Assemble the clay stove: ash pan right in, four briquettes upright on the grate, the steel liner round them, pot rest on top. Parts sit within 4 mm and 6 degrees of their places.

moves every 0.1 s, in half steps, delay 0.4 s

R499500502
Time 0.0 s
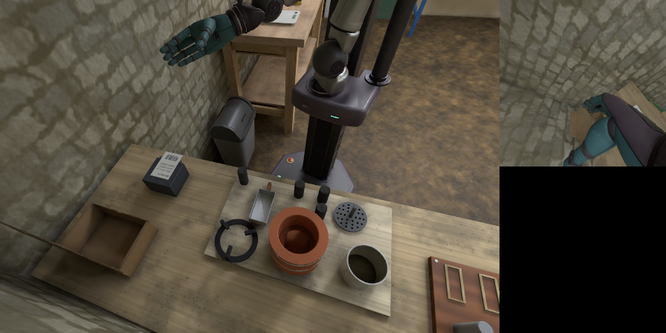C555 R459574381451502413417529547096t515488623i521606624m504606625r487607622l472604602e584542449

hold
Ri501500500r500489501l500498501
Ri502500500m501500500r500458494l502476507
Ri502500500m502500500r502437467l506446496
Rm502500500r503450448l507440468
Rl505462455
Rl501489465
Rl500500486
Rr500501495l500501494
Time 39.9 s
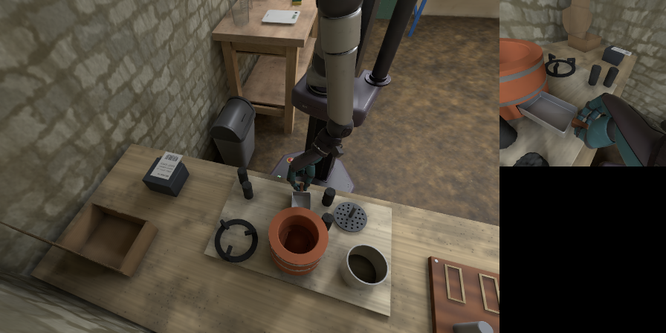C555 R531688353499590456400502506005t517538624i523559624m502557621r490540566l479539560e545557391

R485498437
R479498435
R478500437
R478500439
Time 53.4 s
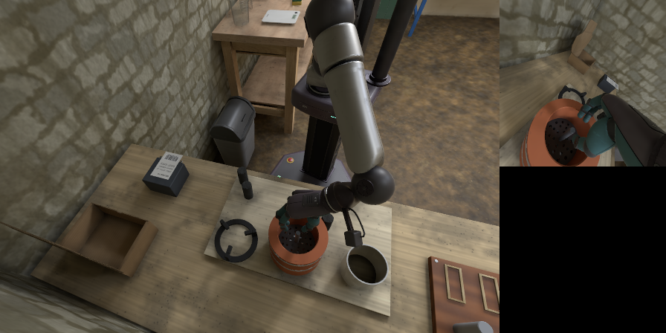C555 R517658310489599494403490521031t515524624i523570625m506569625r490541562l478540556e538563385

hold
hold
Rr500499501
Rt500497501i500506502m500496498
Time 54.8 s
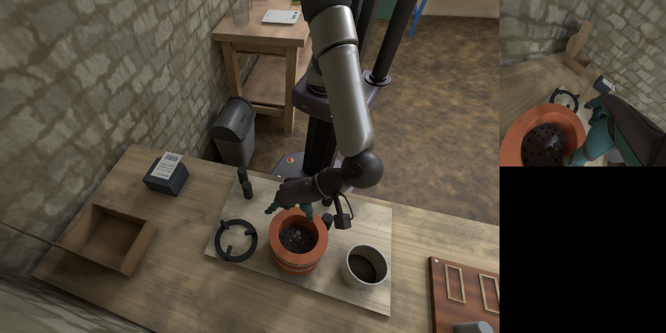C555 R514655315489599495403490521069t515489623i515602625m506544577r490540566l478539560e537560389

R484502528496500499500t500518502i499489501
R467506552493500500500t500516501i500492499e499472538
R451510580489500498500t500512500
R437512600487502498500t500505500i500494499
R431514613485502497500t500506500i500495500
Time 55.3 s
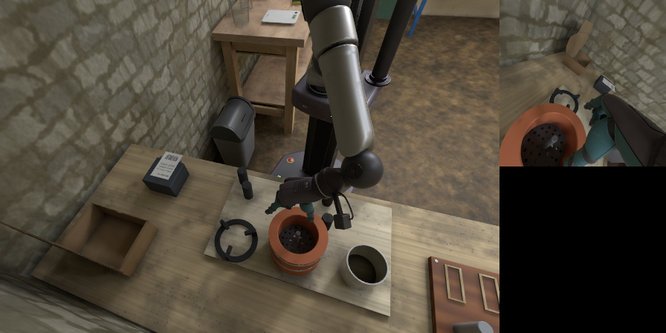C555 R514655316489599495403490521057t515497624i515594627m506544574r490540566l478539560e537559391

R427518618485502497500i500494500
R426520619485500497500i500495500
R426522619485500497500t500499500i500498500
R425524618484500499500t501505500i501493500m500500499r500501499l501500499
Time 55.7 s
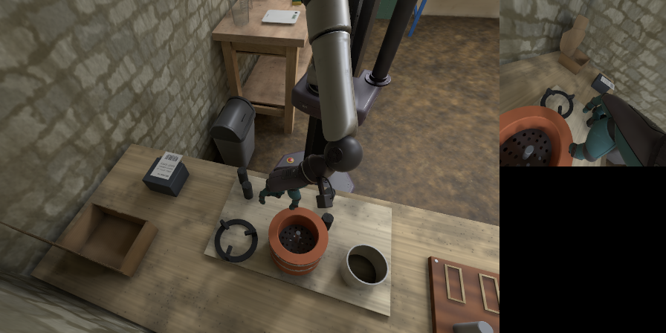C555 R505657329490599488403493522040t515510625i515587625m506544574r490540566l478539560e536552402

R430530614485502497500t500501500i500498500m500499500r500501500l501500500
R434536608487502498500t501508499i501491499m500500499r500500499l500500499
R447540589488502499500t500498500i500502500m500500501r500500501l500499500
R465540563491500499500
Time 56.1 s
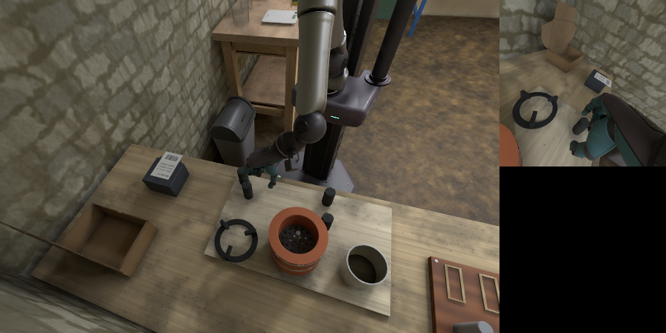C555 R493661349491597479403496523035t515513625i515582625m506544574r490540566l478540560e537546415

R483532536494500498500
R493518517
R498506506
hold
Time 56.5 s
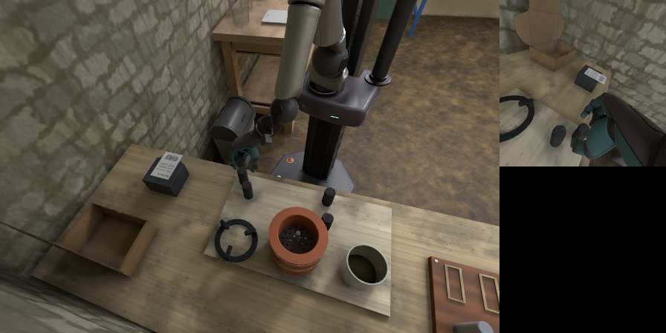C555 R481667366492595471403499524029t515517624i516577625m506544574r490540566l479539559e535545419

hold
hold
hold
hold
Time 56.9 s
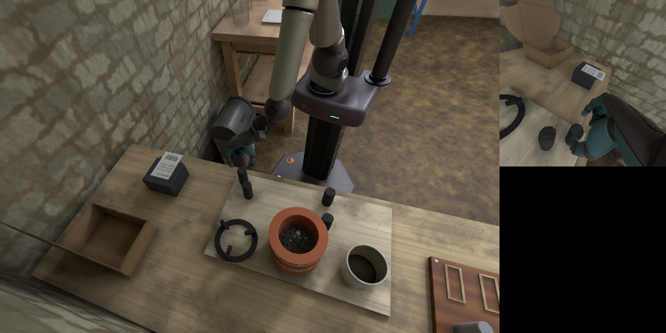C555 R480671369493595469403500524033t515514625i515580625m506544575r490540566l479539559e533546419

R500498500
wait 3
R501514503t500505500i500495500
R501528503
R501538503t500505500i500495500
R500532500t500504500i500495500
R502520501t500504500i500495500
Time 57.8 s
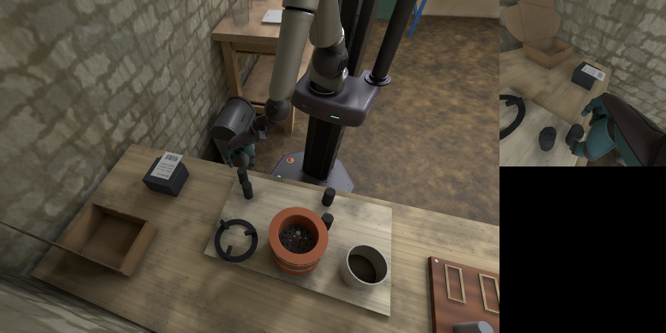C555 R480671368493595469403500524032t515515625i515579625m506544575r490540566l479539559e533546418

Rt500504500i500495500
R501502503t500505500i500495500
R501500503t500505500i500495500
Rt499500500i499498500
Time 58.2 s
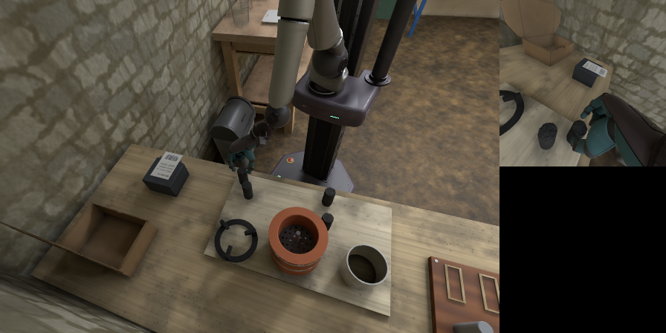C555 R480677368493595469403500524022t515520625i516572625m506544574r490540566l479539559e529549414

Rt500505499i500495499m500500499r500500499
Rt500511497i501490497m500500497r500500497l500501498
Rt501515496i502486496l501500497
Rm500500497r500500497l501501497
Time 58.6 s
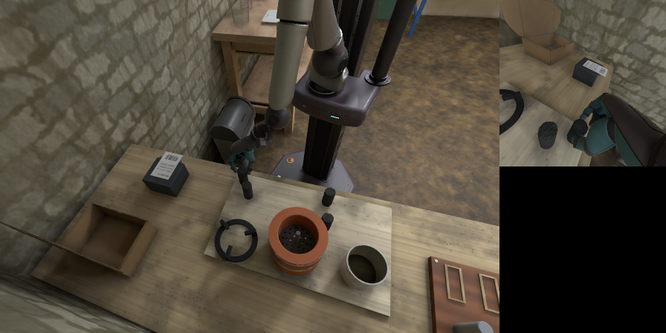C555 R480677368493595469403500524018t515523625i515569626m506544574r490540566l479539559e528550414

R501496503t501515496i502486496m500500497r500500497l501501497
R501480503m500500497r500500497
R500458500t501514497m500500497r500500497l500500498
R503426495m500500497r500500497l500500498
R508404488
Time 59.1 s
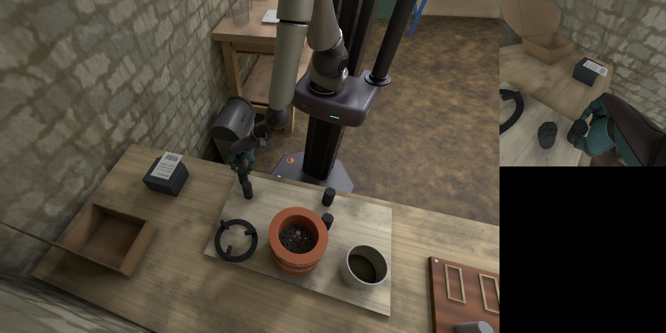C555 R480677368493595469403500524016t515525624i515568625m506544571r490540563l479539556e528550414

R516390472m500500497r500501497l500501498
R526390455
R535400434
R542416420m500501498r499501499l500501499
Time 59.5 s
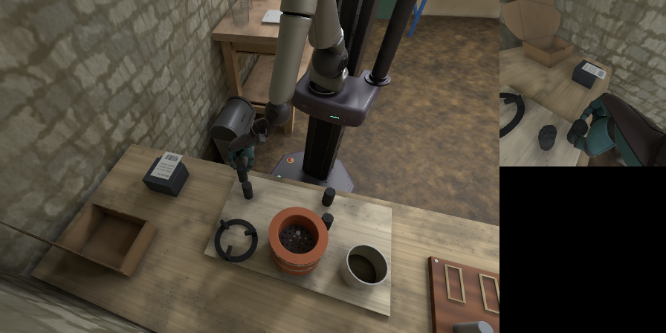C555 R480669368492595469403500524016t515524624i516568625m506544567r490540559l479540553e536545421

R550434408
R554448399
R557462394r500502499
R557472391
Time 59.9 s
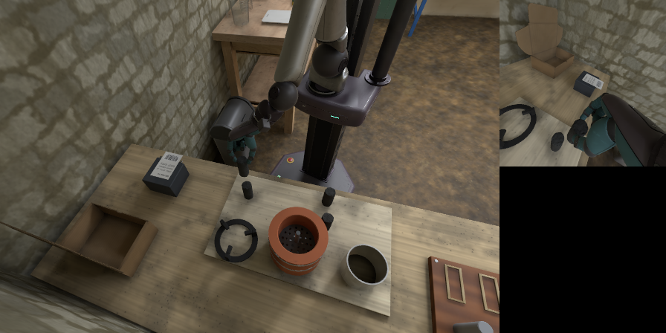C555 R485651359492595469403500524016t515524624i516568625m506544564r490541557l479541552e545541428

R558484390
R558490390
R560496391
R560498391
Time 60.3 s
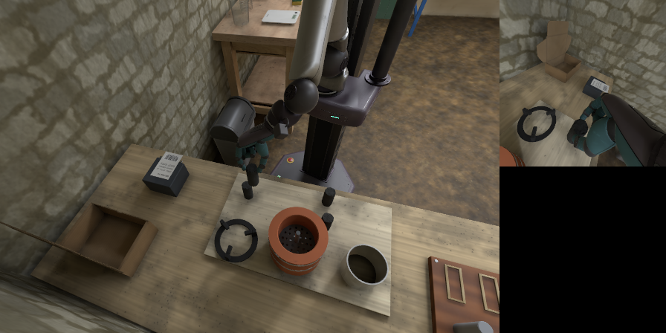C555 R494642341493595470403500524017t515524624i516568625m506545563r490543556l478542551e543543421

R556500396
R551500404
R539500425
R528498449
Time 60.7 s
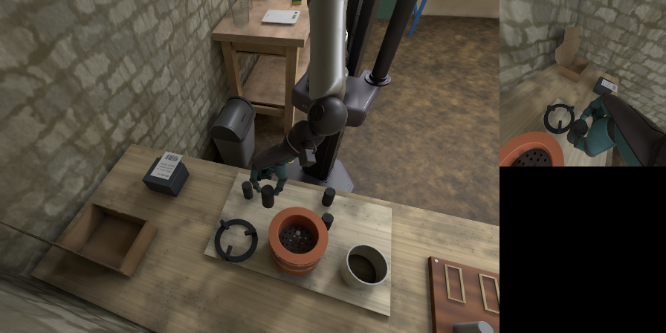C555 R504640321493595470403500524017t515524624i516568625m506545563r490543556l478542551e540548408

R514498476
R506498492
hold
hold
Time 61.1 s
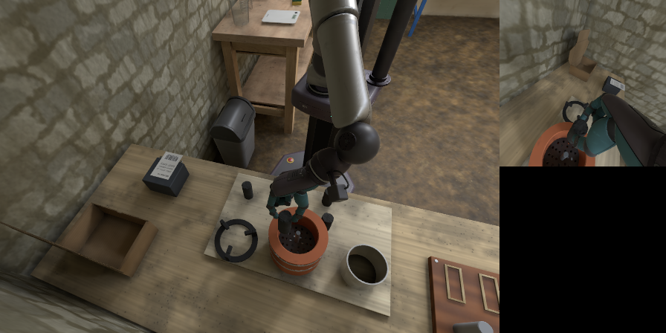C555 R513641305493595470403500524017t515524624i516568625m506545563r490543556l478542551e539555396

R501516503
R501536503
R501558503
R499570502
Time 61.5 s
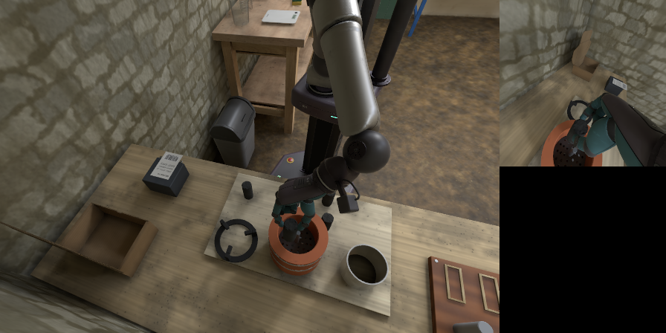C555 R514641303493595469403500524017t515524624i516568625m506545563r490543556l478542551e539556395

R501570503
R501566503
R499550504
R499534504
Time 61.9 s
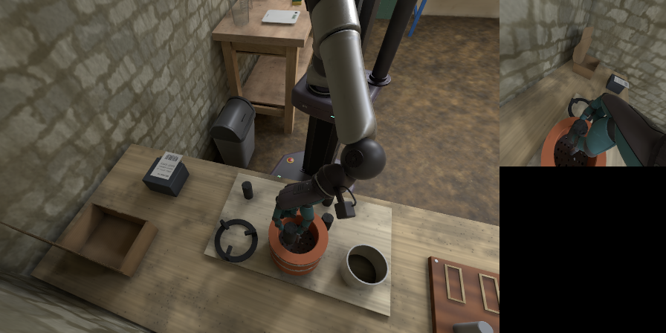C555 R514649303493595469403500524017t515524624i516568625m506545563r490543556l478542551e539558392

R498516503
hold
hold
hold
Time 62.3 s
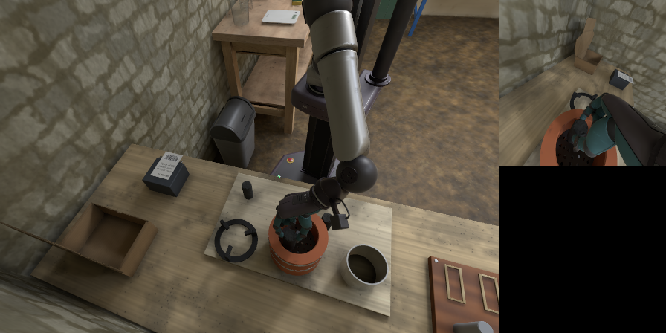C555 R514659303493595469403500524017t515524624i516568625m506545563r490543556l478542551e538562388

hold
R501498503
Rt501508499i501493499
R501500503t500499500i500499500
Rt500498500i500502500
Rt500496500i500504500
R499492502500498500500t500490500i500511500m500499503r500499502l500499501
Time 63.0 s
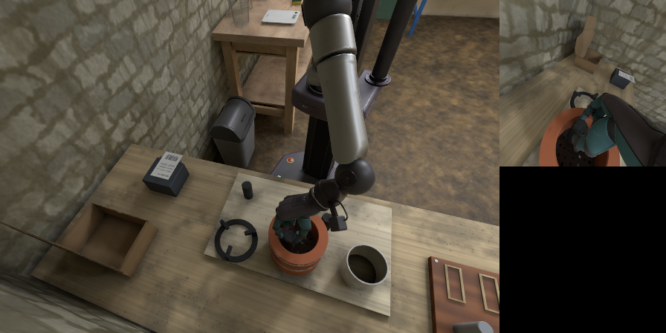C555 R514660303493595469403500524017t515524624i516568625m506545563r490543556l478542551e538562387

R499482502500494500500i500510500m500500506r500498505l501497503
R507468512502488501500t500494500m500500506r500499504l500499504
R521462529502480501500m500500506r500498506l500499503
R542466552503472499500m500499505r500499505l500501504
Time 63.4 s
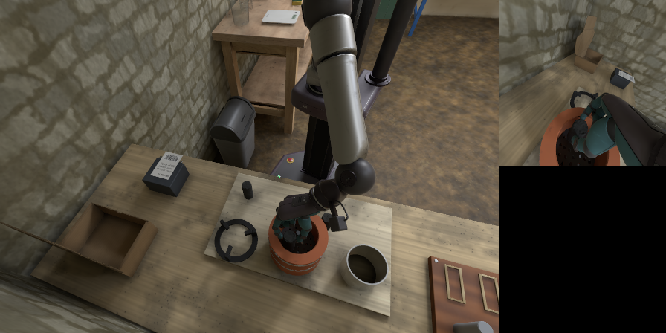C555 R514660303493595469403500524025t515519625i515573625m506544564r490543556l478542551e538562387

R560480572503464499500m500499504r500499504
R573494585504460501500r500500502
R576504590504458501500r500500502l500500501
R580510593504458501500r500500501
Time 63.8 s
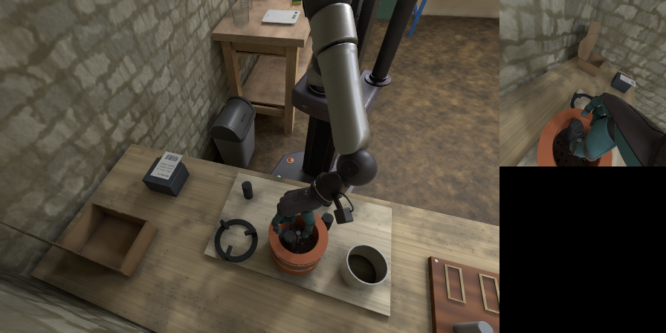C555 R517655306495595470401500513034t515513625i515580625m506544572r490540563l478540556e539557394

R577516593504458501500l500499501
R578522592504458501500
R575530589504458501500
R569542580504458501500l501500501
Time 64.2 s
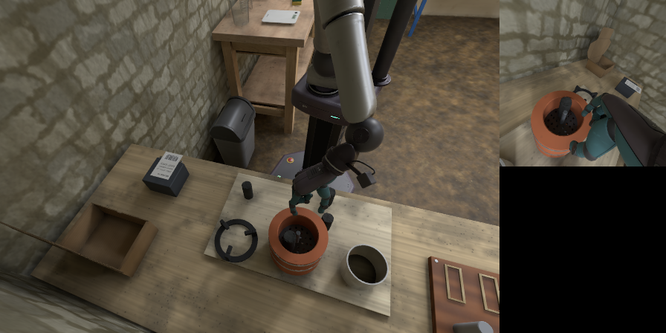C555 R531655321502596472401499489034t515513625i515580625m506543574r490540566l478540558e543548407

R558556568504462501500
R540560549504468498500
R521556526504476498500
R508538513501484498500
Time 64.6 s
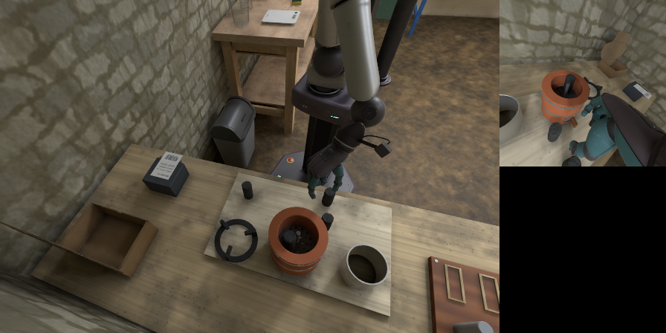C555 R544660336508597475407499464034t515513625i515580625m506543574r490540566l478539559e548543416

Rl500499500
hold
R499500502
hold
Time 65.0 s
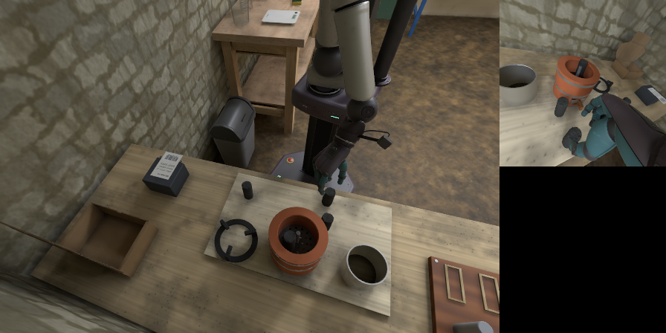C555 R550670342513597479414500449034t515513625i515580625m506543574r490540566l479540559e547545412

hold
R499512502t500505500i500495500
R499526504
R501536503t500505500i500495500
